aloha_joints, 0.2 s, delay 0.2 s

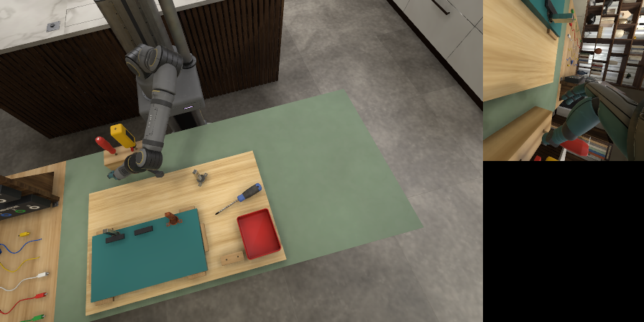R joints 141 -57 121 86 -10 70 46, 451 -151 990, -66 -29 -69, 39 -92 1, 70, tips 13 -2 104, 18 81 106, 4 80 105. Torso joints 582. Base. Camera 920 246 1774, -43 4 -90, 25 96 -8
[2.467, -1.003, 2.110, 1.497, -0.170, 1.226, 0.799, 0.87, 0.013, -0.002, 0.104, 0.018, 0.081, 0.106, 0.004, 0.080, 0.105, 0.582, 0.000, 0.000, 0.000]

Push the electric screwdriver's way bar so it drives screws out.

[2.456, -1.025, 2.097, 1.501, -0.172, 1.244, 0.751, 0.86, 0.013, -0.002, 0.104, 0.018, 0.081, 0.106, 0.004, 0.080, 0.105, 0.583, 0.000, 0.000, 0.000]
